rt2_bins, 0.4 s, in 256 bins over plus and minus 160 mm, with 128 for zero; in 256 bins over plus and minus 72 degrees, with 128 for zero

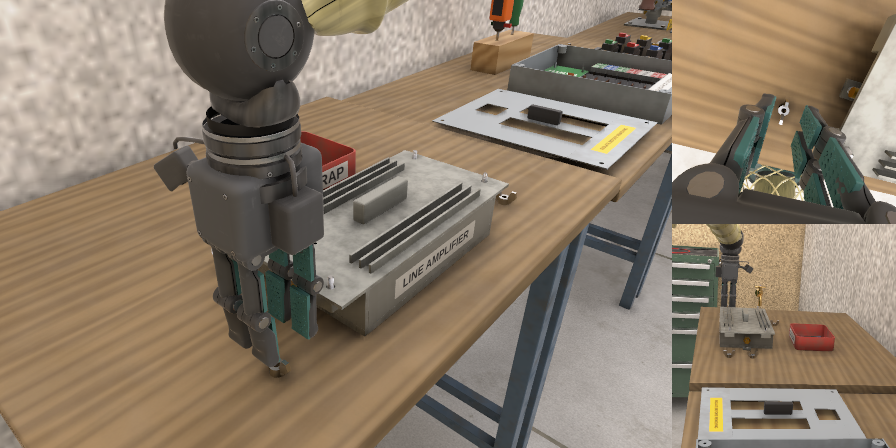R 679 1 60, 0 0 -100, -21 -98 0, 30. Camera 466 253 352, 44 -73 -52, -86 -51 -1

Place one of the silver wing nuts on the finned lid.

0 128 128 112 128 128 128 187
